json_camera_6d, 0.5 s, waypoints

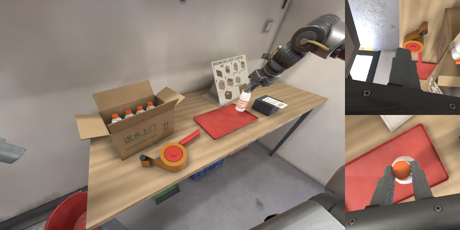R 398 -135 617, -11 39 92, 98 -13 17, 25. L -262 63 192, 48 60 64, -28 -58 76, 0. Base. Head -17 38. Camera 467, 0 -79 -61
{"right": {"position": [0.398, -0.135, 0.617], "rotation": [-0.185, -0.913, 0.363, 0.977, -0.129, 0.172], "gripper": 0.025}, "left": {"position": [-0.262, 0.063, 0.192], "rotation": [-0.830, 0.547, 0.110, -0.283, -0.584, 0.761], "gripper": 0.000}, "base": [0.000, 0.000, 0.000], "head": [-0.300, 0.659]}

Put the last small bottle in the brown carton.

{"right": {"position": [0.228, -0.203, 0.571], "rotation": [-0.365, -0.877, 0.313, 0.907, -0.258, 0.333], "gripper": 0.000}, "left": {"position": [-0.263, 0.063, 0.192], "rotation": [-0.830, 0.547, 0.111, -0.283, -0.583, 0.761], "gripper": 0.000}, "base": [0.000, 0.000, 0.000], "head": [-0.300, 0.659]}
